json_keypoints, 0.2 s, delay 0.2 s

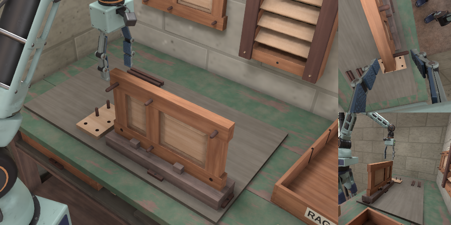R 514 -19 314, 0 -1 -100, -95 32 0, 77. Base. Camera -294 -431 878, 74 24 -62, 32 -95 2
{"arm": {"points": [514.2, -17.9, 434.1, 559.8, -34.3, 314.1, 468.0, -3.0, 314.2]}, "base": [0.0, 0.0, 0.000]}

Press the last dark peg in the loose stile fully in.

{"arm": {"points": [514.5, -10.2, 432.1, 565.7, -27.9, 312.2, 463.4, 7.0, 312.1]}}
